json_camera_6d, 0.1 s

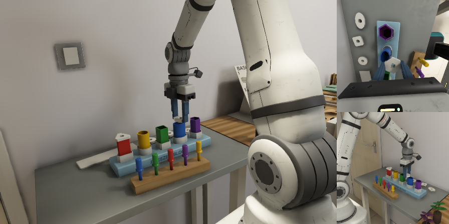R 42 18 806, 5 95 30, 63 20 -75, 42. Base. Camera 409, -6 -95 -31
{"arm": {"position": [0.042, 0.018, 0.806], "rotation": [0.771, -0.232, 0.593, 0.634, 0.203, -0.746], "gripper": 0.042}, "base": [0.000, 0.000, 0.000]}

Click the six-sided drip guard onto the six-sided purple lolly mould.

{"arm": {"position": [0.074, 0.009, 0.841], "rotation": [0.823, -0.218, 0.525, 0.565, 0.223, -0.794], "gripper": 0.033}, "base": [0.000, 0.000, 0.000]}
